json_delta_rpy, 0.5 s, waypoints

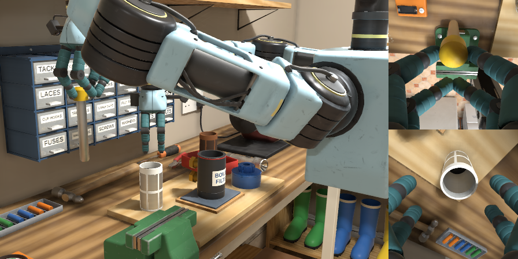R 521 58 187, -1 -1 -100, -64 77 0, 73, tips 19 -45 131, 19 45 131, -19 44 131, -19 -45 131. L 466 305 349, 0 -1 -100, 5 -100 1, 22, tips 19 19 131, 19 -19 131, -19 -6 127, -19 6 127. Base. Camera -144 830 474, 56 -79 -24, -82 -58 1

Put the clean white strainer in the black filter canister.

{"right": {"position": {"x": -1.4, "y": 11.0, "z": 0.4}, "rotation": {"roll": 0.4, "pitch": -0.4, "yaw": 1.3}, "grip": 0.66, "index": {"index_x": 0.0, "index_y": 0.1, "index_z": -0.1}, "middle": {"middle_x": 0.0, "middle_y": 0.0, "middle_z": 0.1}, "ring": {"ring_x": 0.0, "ring_y": -0.4, "ring_z": -0.1}}, "left": {"position": {"x": 0.0, "y": -1.4, "z": 1.0}, "rotation": {"roll": 0.0, "pitch": -0.1, "yaw": 0.0}, "grip": 0.06, "thumb": {"thumb_x": 0.0, "thumb_y": -13.2, "thumb_z": -5.0}, "index": {"index_x": 1.0, "index_y": 20.1, "index_z": -8.0}, "middle": {"middle_x": 0.0, "middle_y": 5.8, "middle_z": -2.6}, "ring": {"ring_x": 0.0, "ring_y": -6.1, "ring_z": -3.1}}, "base": {"forward": 0.1, "left": 0.1, "turn_left": 0.0}}
